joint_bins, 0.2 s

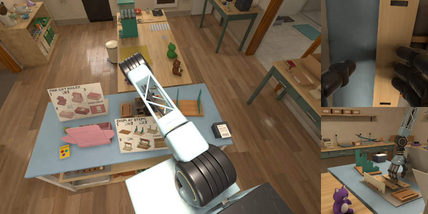R joints -5 82 -15 84 46 20 -25, 722 -69 47, 0 0 -100, 96 -28 0, 63, tips 0 -44 176, 30 43 178, 0 43 178, -30 43 178. Torso joints 873. Camera 6 172 1215, 54 -26 -80, -43 -90 0

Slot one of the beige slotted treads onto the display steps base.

128 125 128 131 127 128 128 105 128 128 128 128 128 128 128 128 128 128 128 128 128
